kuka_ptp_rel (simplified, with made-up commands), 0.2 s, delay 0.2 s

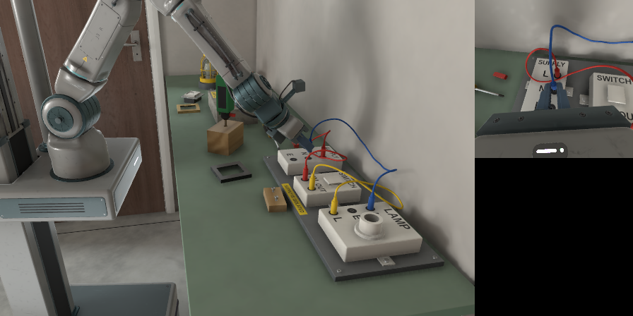R joints 7 28 -9 111 87 30 -113, 657 -50 86, 64 30 -70, 40 -92 -2, 10. Torso joints 465. Base. Camera 463 -960 482, 2 90 -43, 100 -2 -1

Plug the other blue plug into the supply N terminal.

PTP_REL {A1 0.21, A2 0.48, A3 0.25, A4 0.24, A5 1.25, A6 -0.10, A7 -1.44}
GRIP(0.0)
